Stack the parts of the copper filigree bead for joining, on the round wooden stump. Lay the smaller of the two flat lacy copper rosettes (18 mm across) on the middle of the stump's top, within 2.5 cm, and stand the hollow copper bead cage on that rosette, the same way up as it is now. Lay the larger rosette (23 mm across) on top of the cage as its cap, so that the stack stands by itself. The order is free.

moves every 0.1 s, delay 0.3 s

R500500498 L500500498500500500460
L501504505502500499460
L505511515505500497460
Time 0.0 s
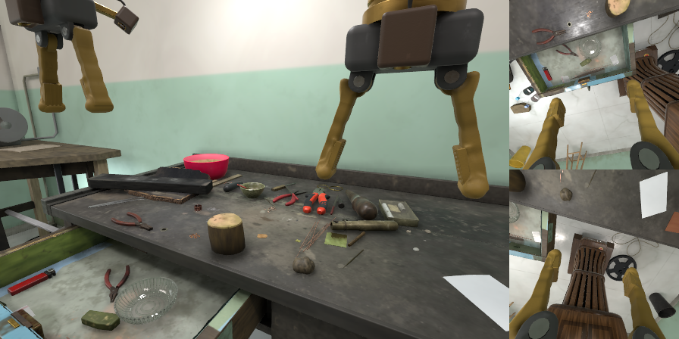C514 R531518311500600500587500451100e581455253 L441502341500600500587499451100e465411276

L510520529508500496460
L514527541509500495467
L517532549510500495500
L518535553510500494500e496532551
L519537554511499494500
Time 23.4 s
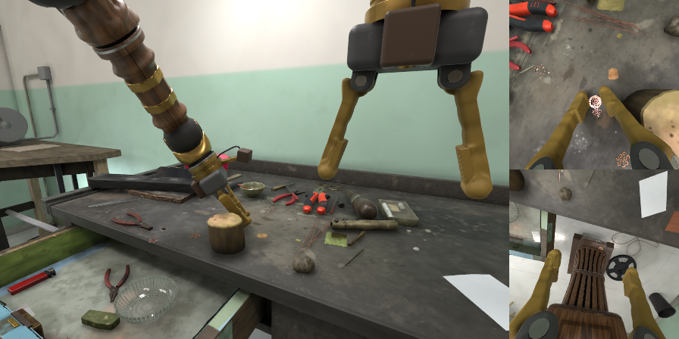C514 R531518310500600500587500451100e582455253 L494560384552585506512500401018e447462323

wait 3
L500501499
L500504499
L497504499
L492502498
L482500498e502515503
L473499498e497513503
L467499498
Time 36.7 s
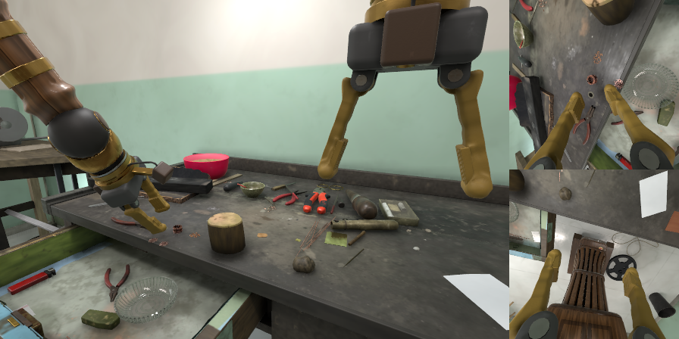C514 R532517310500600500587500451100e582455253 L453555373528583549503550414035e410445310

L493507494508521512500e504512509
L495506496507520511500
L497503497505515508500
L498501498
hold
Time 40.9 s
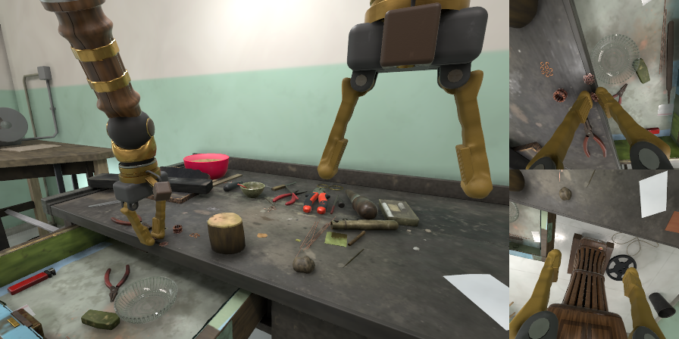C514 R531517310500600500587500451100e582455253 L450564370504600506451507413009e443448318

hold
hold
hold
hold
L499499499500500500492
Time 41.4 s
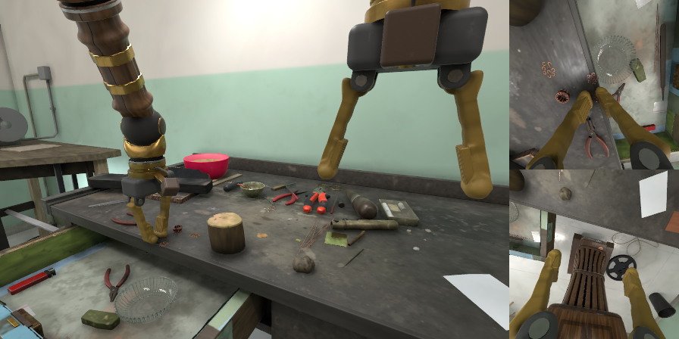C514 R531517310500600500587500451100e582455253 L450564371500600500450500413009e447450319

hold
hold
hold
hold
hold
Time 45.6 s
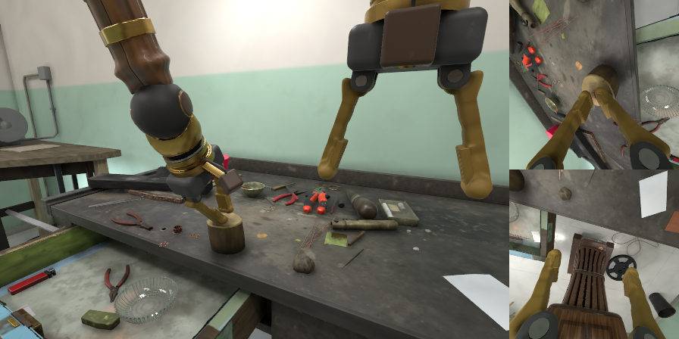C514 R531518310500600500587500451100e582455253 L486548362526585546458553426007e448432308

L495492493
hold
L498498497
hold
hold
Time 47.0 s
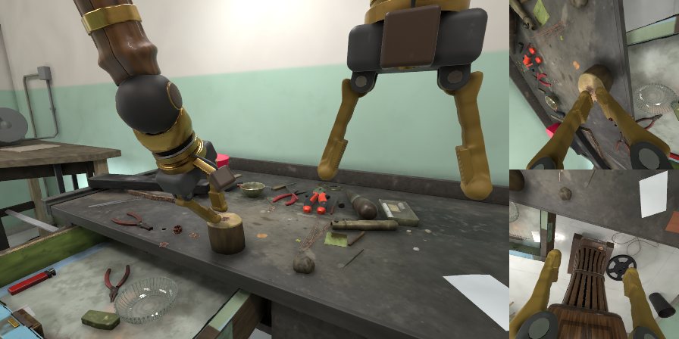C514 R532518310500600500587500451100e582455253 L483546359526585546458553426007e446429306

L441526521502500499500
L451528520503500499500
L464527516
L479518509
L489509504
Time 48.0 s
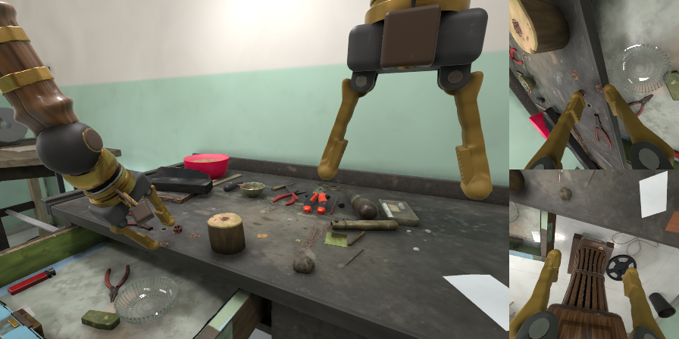C514 R532518310500600500587500451100e582455253 L456558366529582549459557429034e416444312

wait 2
L499506497505500497479e494520508
L499512496508500495500e483532509
L497518496510500494500e479540510
L498518498510500494500e484540510
L500513501e495531510
L502507504503500498500
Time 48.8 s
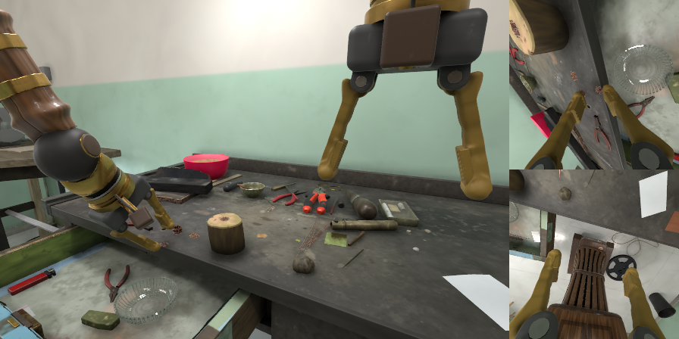C514 R531518310500600500587500451100e582455253 L456561365531579553461562432014e410450313

L502502505495500503500
L501501503487500508500
L501500502481500511500
L500500501478500513500
L499499499478500513500
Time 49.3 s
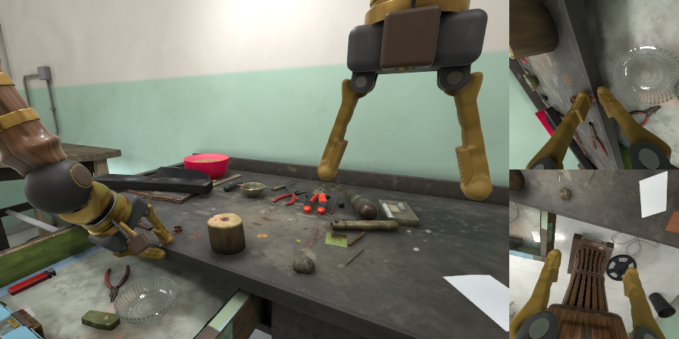C514 R531518310500600500587500451100e582455253 L456565366534574558463567435013e408456314

L498498498479500513500
L498498497480499512500
L498498497480499512500
L498498497481500511500
L498497498482500511500
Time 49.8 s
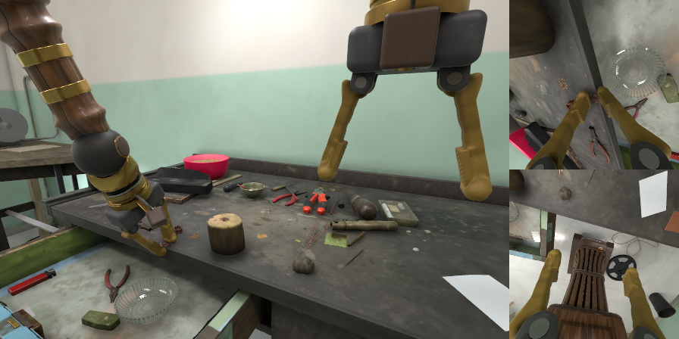C514 R532518310500600500587500451100e582455253 L457565367520592535454540421013e428446316

L499498498487500508500
hold
hold
hold
hold
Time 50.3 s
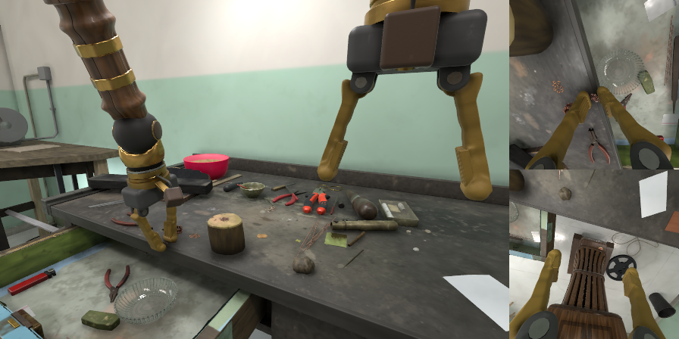C514 R531518310500600500587500451100e582455253 L457564367506599510450512414013e444446317

L499500498500500500496
hold
hold
hold
hold
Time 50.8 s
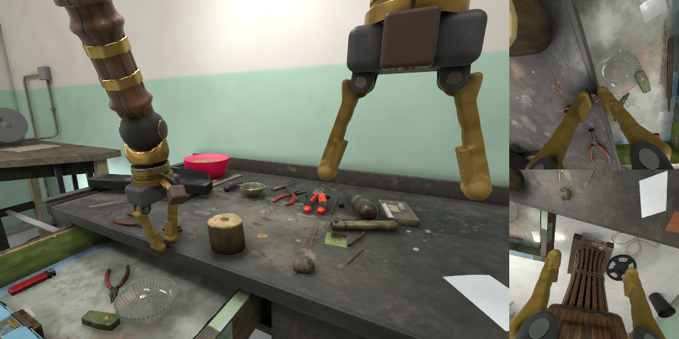C514 R531518310500600500587500451100e582455253 L457564367504600508451509414013e446446317

L499499500496500502500
L500498501492500504500
L501498502493500505500e523523507
L502498503
L501499503
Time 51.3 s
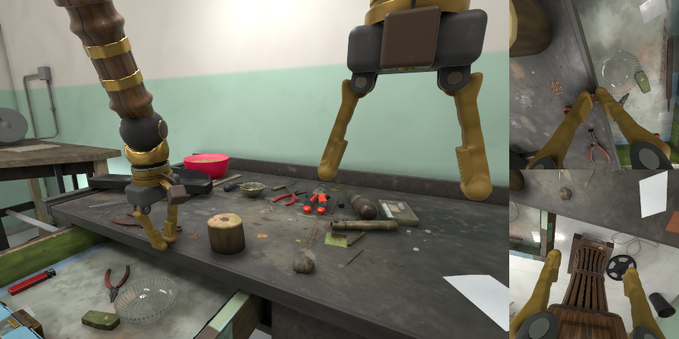C514 R531518310500600500587500451100e582455253 L457564367504600505450507413008e447447318

hold
L499499500
L499499499500500500500
L499499499500500500492
hold
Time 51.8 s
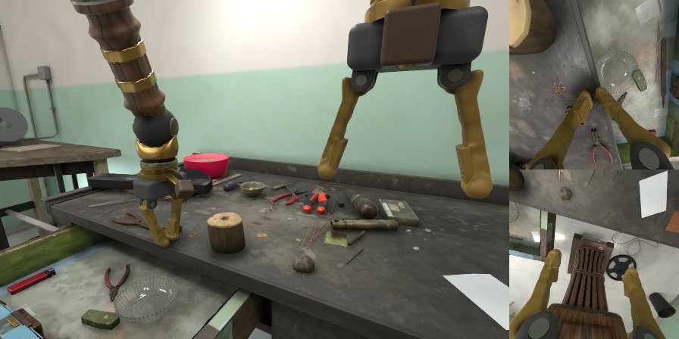C514 R531517310500600500587500451100e582455253 L457564368500600500450500413008e450448318

hold
hold
hold
hold
L500497498500492499500
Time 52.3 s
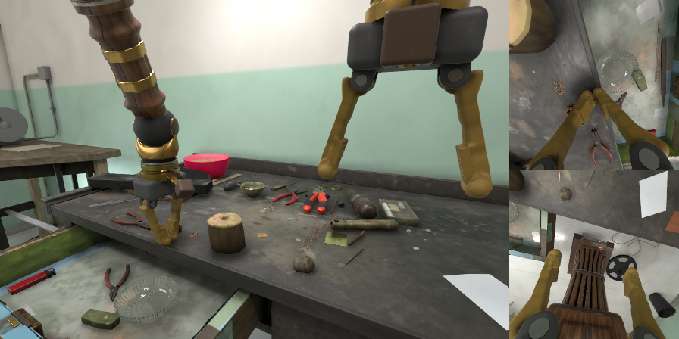C514 R532517310500600500587500451100e582455253 L457564368500600500450500413000e450449318

L500494499500484499500
L499491499500478499500
L499489500500476500500
L499488500500475500500
L500488501500474500500
L500488502500474499500
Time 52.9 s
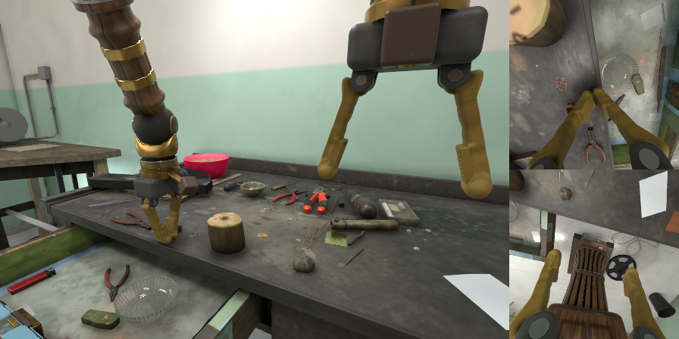C514 R532517310500600500587500451100e582455253 L457562368501600500465500406000e451447317

L499488503501474499500
L499488504501474499500
L499489504500474500500
L499490505500474500500e518514503
L500491506500475500500e518516504
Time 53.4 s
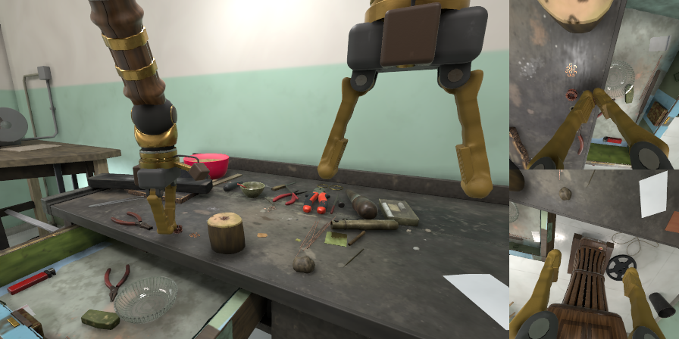C514 R531517310500600500587500451100e582455253 L457558370501600501500501400000e454445316

L499492507500475499500e516517505
L499492508501474499500
L499493508501474499500
L500494508501474499500
L500495509500474499500
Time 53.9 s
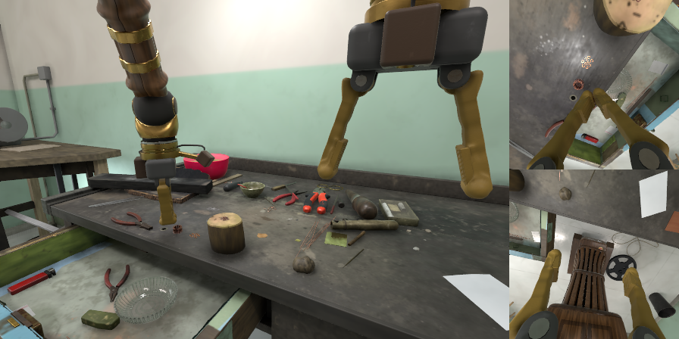C514 R532518310500600500587500451100e582455253 L457555372501600501531500405000e457445315

L501496510500474499500
L500497510500474500500
L501498509500475500500
L501498508501475500500
L501499505501476499500
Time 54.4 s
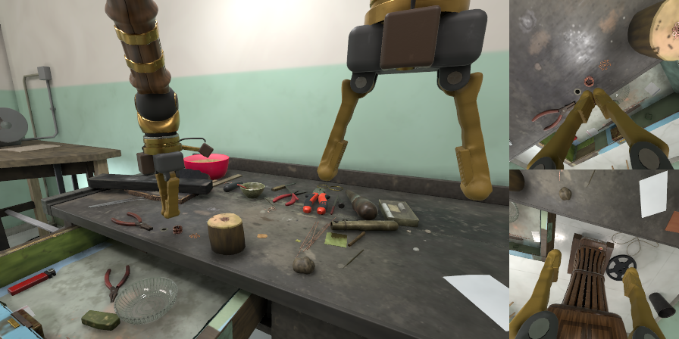C514 R531518310500600500587500451100e582455253 L458553376502600502563500422000e460447315

L501498503501482499500
hold
hold
hold
hold
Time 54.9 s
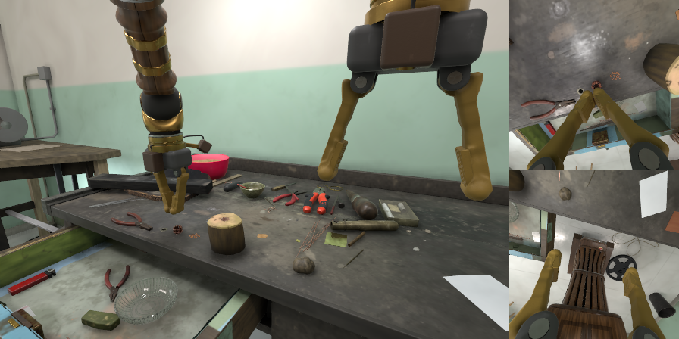C514 R532518310500600500587500451100e582455253 L458553380502600503585500447000e463450316

hold
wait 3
L499510497
L499520497
L499524497
L498519498
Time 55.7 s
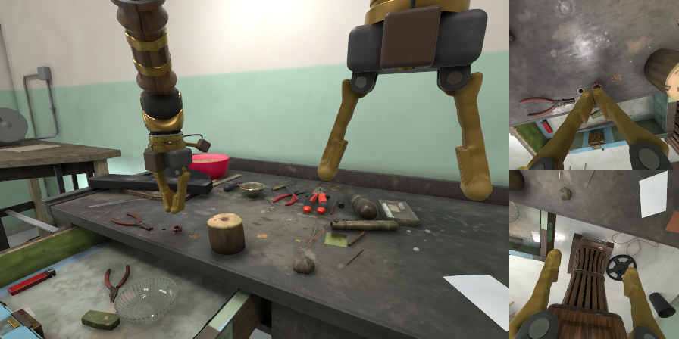C514 R532518310500600500587500451100e582455253 L458553380502600503587500450000e464450316

L499512498
L499506498
hold
L499501498500499500510
hold
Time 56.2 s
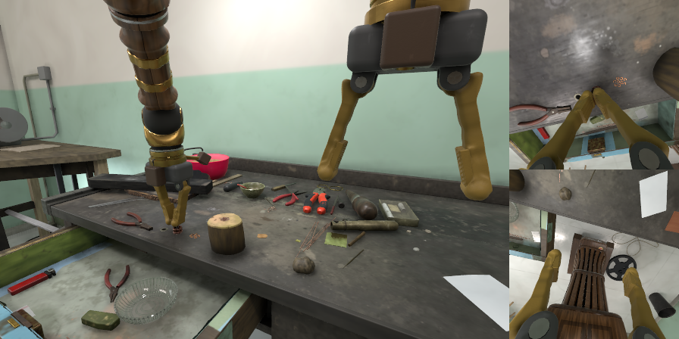C514 R531518310500600500587500451100e582455253 L458560380502600503587500450000e463455318

L499499498
L501499497500500500500
L502498497
L503498496500500500492
L503498496
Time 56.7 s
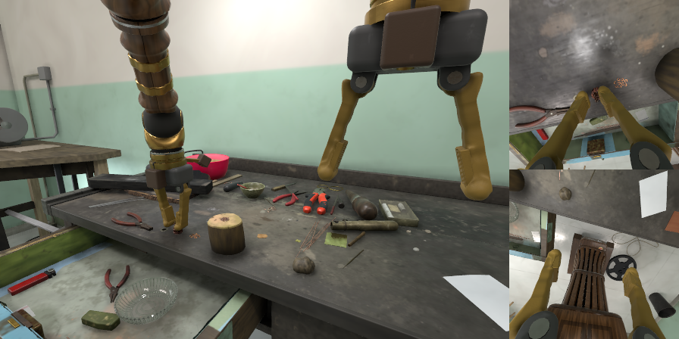C514 R532518310500600500587500451100e582455253 L458561380502600503587500451016e463456318

L503498496
L502499496500500500504
L502498497
L501498497
L501499497
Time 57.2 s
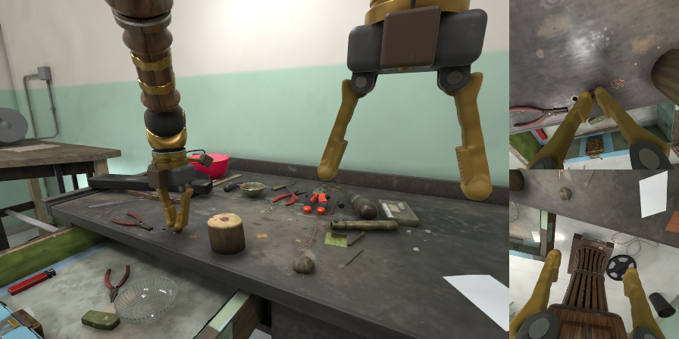C514 R532518310500600500587500451100e582455253 L460561379502600503587500450006e464455317

L502499497
L502498496
L502498496
L502498497
hold
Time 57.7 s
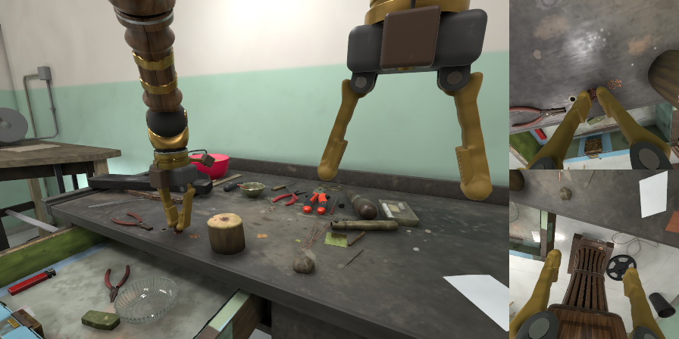C514 R531518310500600500587500451100e582455253 L461561378501600503587500450010e465455317

L500498498
L498497498500500500520
L496496499
L495495500
hold
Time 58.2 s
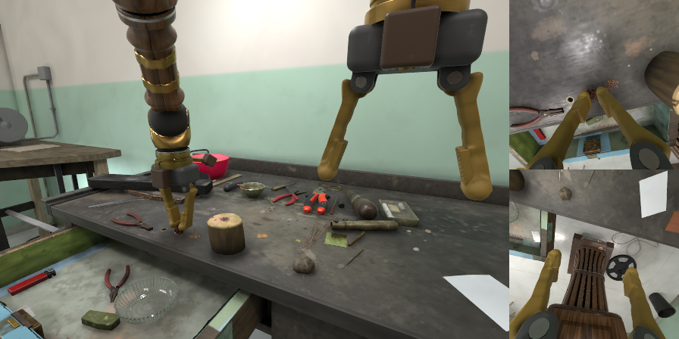C514 R532518310500600500587500451100e582455253 L462560378501600503587500450010e465454317

hold
hold
hold
hold
hold
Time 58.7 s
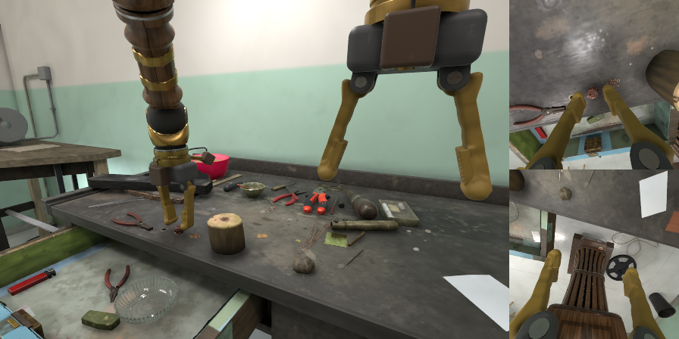C514 R532518310500600500587500451100e582455253 L461559378501600502587500450030e465454317

L499500500507500496507
L498500501513500492500e488498503
L498500502518500489500
L497500502520500488500
L497500502521500488500
L497500501521500488500
L498500501521499488500
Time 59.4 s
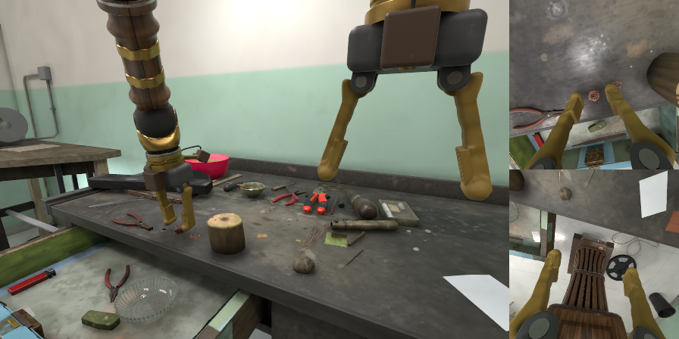C514 R532518310500600500587500451100e582455253 L460560379509598515587500450037e461450316

L498499501520499489500
L498497501514499492500
hold
L499497499504500498500
hold
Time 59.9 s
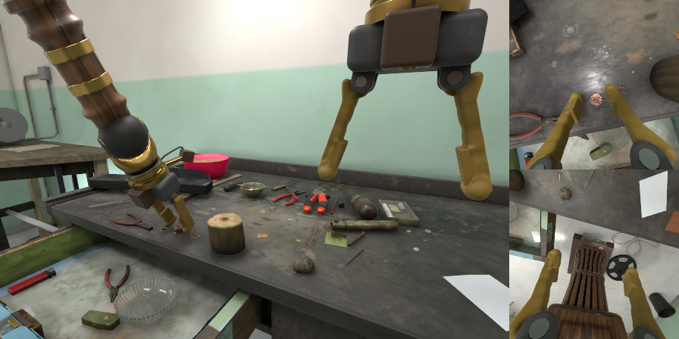C514 R531518310500600500587500451100e582455253 L460560380525587543587500450037e424449317

hold
L498499498
hold
hold
hold
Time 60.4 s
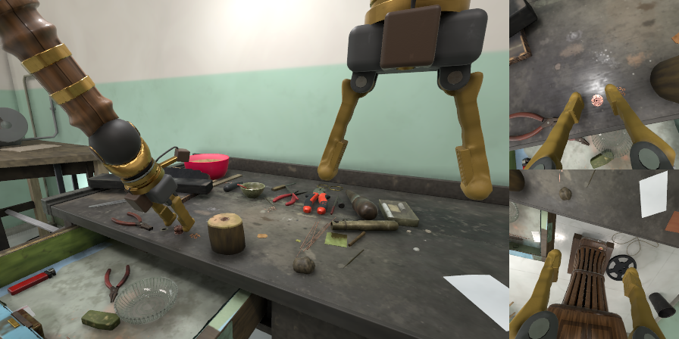C514 R532518310500600500587500451100e582455253 L461560381527585546587500450037e419451316

hold
L499503498494500504500
L500506498488500507500
L501507499484500510500
L502505499483500510500
L501502499487500508500
L500500498
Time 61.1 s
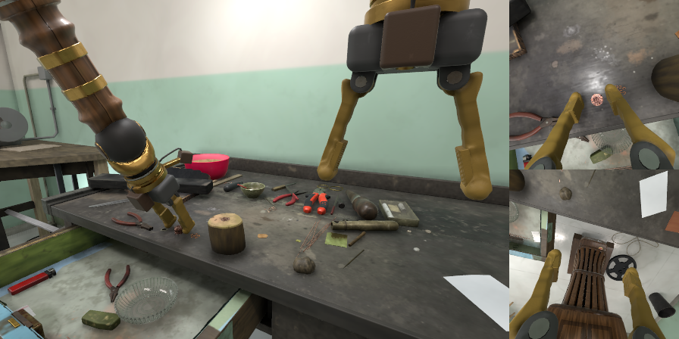C514 R532518310500600500587500451100e582455253 L461562381522590537587500450037e433448318

hold
hold
hold
L498500498500499500477
hold
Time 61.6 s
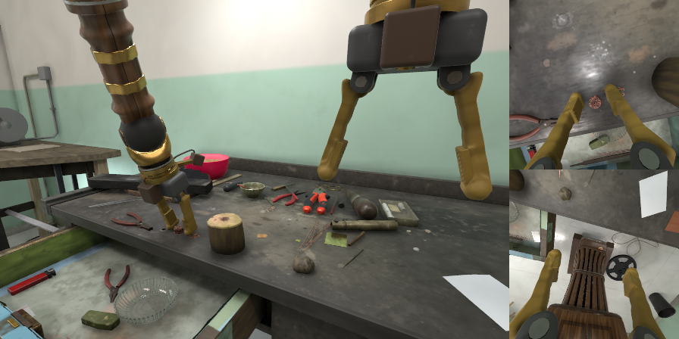C514 R531518310500600500587500451100e582455253 L461563381516595526587500450037e450448318

hold
L498499499
hold
hold
hold
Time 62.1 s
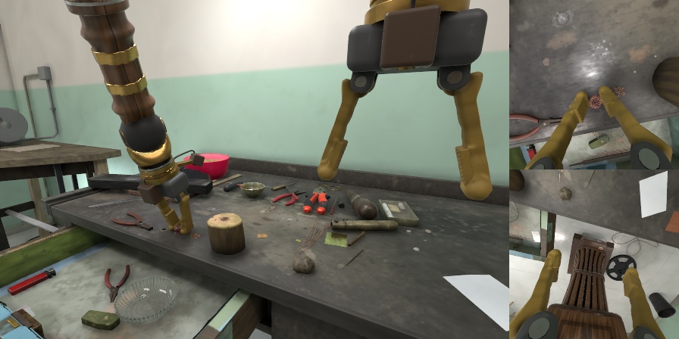C514 R532518310500600500587500451100e582455253 L461563380516595526587500450018e451448318

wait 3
L498498498507500497500
L498497499513500493500
L497497498517500490500
L497496499519500489500
L498496499519500488500
L498495500520500488500
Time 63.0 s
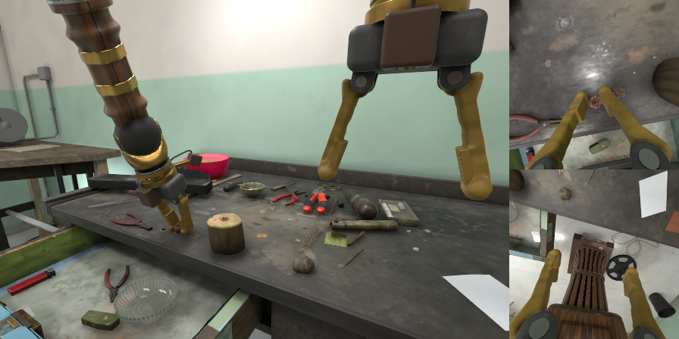C514 R531518310500600500587500451100e582455253 L461563381520591536587500450018e437448318

L497494500521500488500
L496494501521500488500e435566483
L496494501521500488500
L495494501521499488500
L494494500521499488500
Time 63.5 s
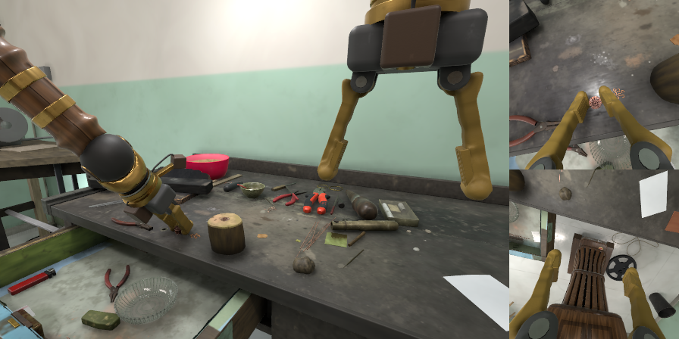C514 R532518310500600500587500451100e582455253 L462562381534574558586500450018e400466313

L495495499521499488500
L496496498521500488500
L498497497521501488500
L499497497520501488500
L500497496519501489500
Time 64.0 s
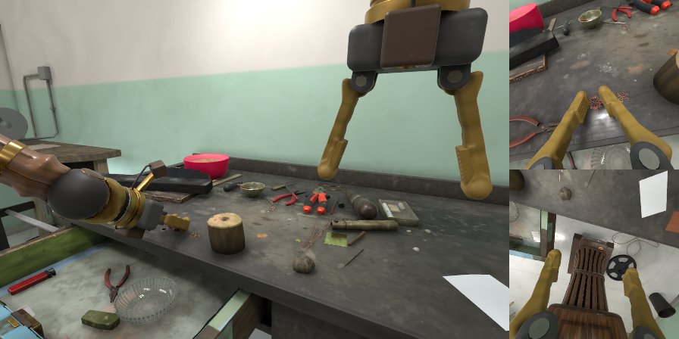C514 R531518310500600500587500451100e582455253 L460560381542550576587500451018e386485304

L501498496514501492500
L501498496509501495500
hold
hold
hold
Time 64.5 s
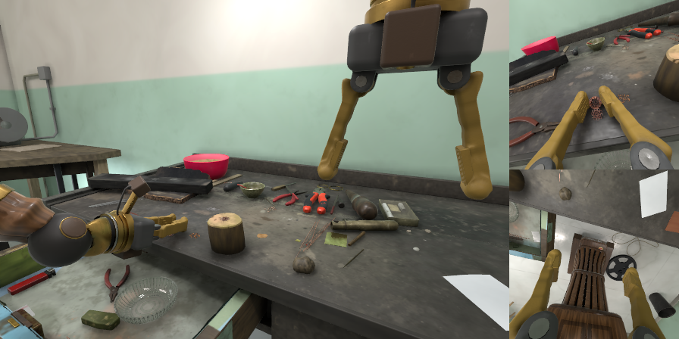C514 R532518310500600500587500451100e582455253 L460560381548526584587500450018e387491304

hold
hold
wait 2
L500500501493500504500
L500500503486500508500
L501499503480500511500
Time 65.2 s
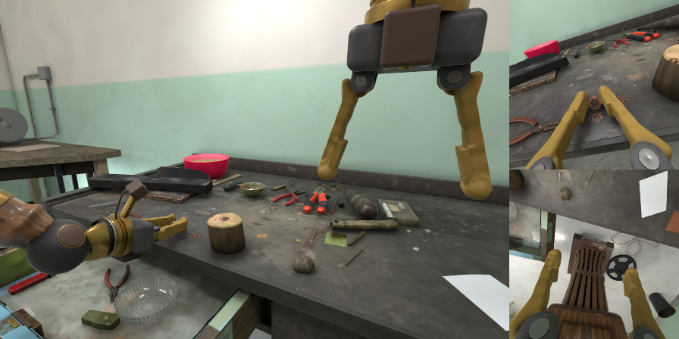C514 R531518310500600500587500451100e582455253 L460559381548524584587500450018e387492304

L502499502478500512500
L503499501477501513500
L503500500477501513500
L502500500476501513500e539458529
L501500499476500513500
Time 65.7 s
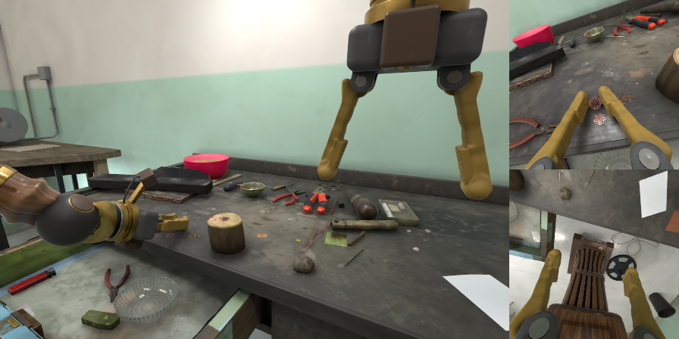C514 R531518310500600500587500451100e582455253 L460560382544546577587500451018e386485304

L500500499477500513500
L497500499477499514500
L494500499479499514500
L493498502481498513500
L494497503482498512500e651466513
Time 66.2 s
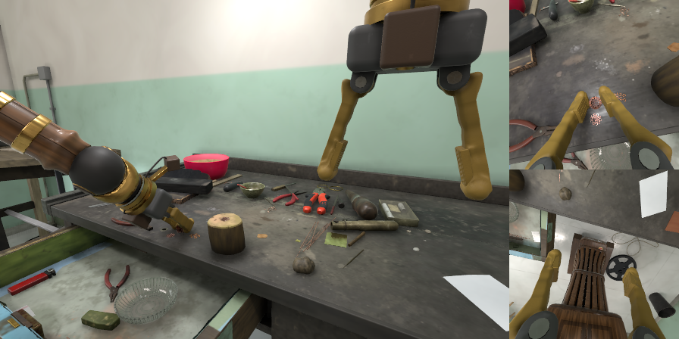C514 R532518310500600500587500451100e582455253 L463562382535575557586499449018e401466313

L496497504482499512500
L500496501484499511500
L502496498489500509500
L501498497494500505500
hold
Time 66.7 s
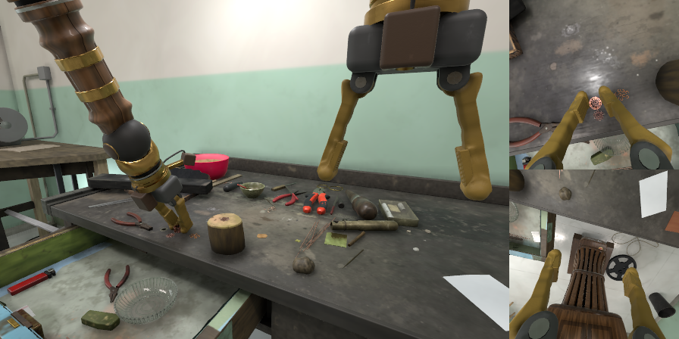C514 R531518310500600500587500451100e582455253 L461563383522591536587498450018e439448318

hold
hold
hold
hold
hold
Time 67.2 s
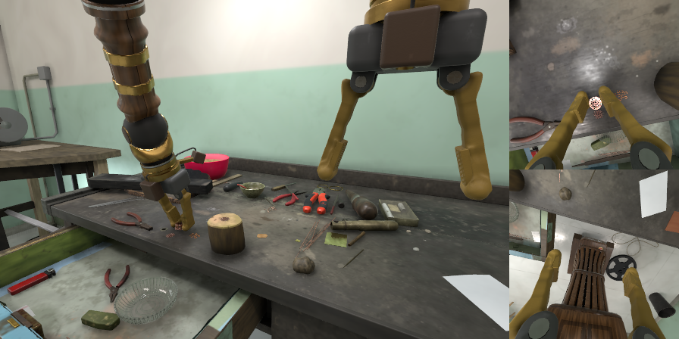C514 R531518310500600500587500451100e582455253 L461562383515595526587500450018e457450317

hold
L496500497505499497500
L495500496509499495500
L493501494512499493500
L493500494513500492500
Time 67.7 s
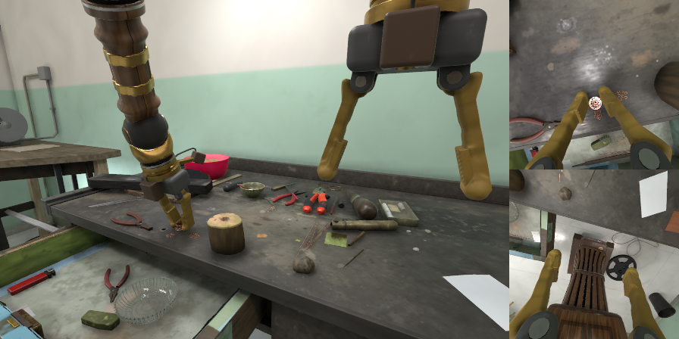C514 R531518310500600500587500451100e582455253 L461562383515595527586500450018e456450317

L493499492
L492499489
L489499483
L487499478
L488500481
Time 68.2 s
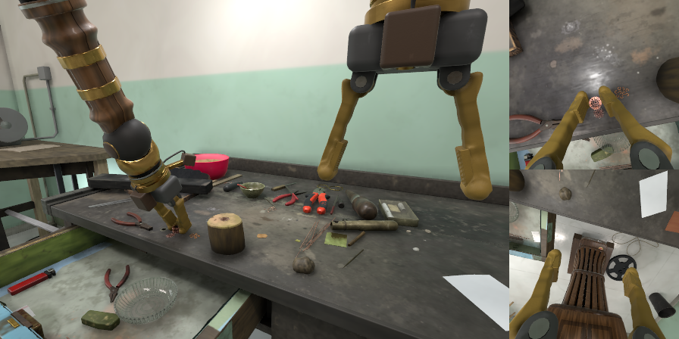C514 R531518310500600500587500451100e582455253 L460562381523589540587500450018e428449318

L492500487
L496500493
hold
hold
hold
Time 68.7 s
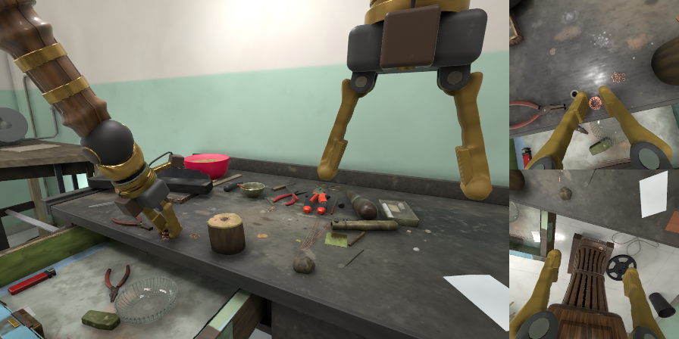C514 R532518310500600500587500451100e582455253 L457562376524588540587500450018e419449316

hold
hold
hold
hold
L503500509
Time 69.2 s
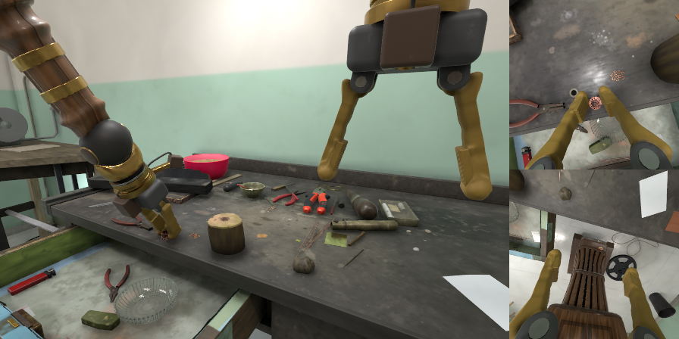C514 R531518310500600500587500451100e582455253 L457562375524588540587500450018e419449316

L508500518
L508500515
L503500504501499500500
L494500489
L488499481
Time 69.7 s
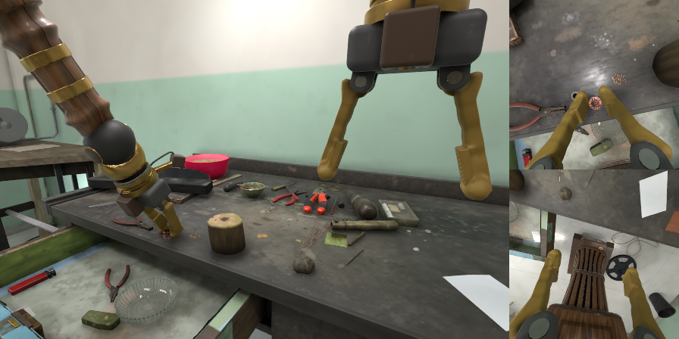C514 R531518310500600500587500451100e582455253 L458562378524588540587500450018e423449317

L489500482
L492500488500500500500
hold
hold
hold
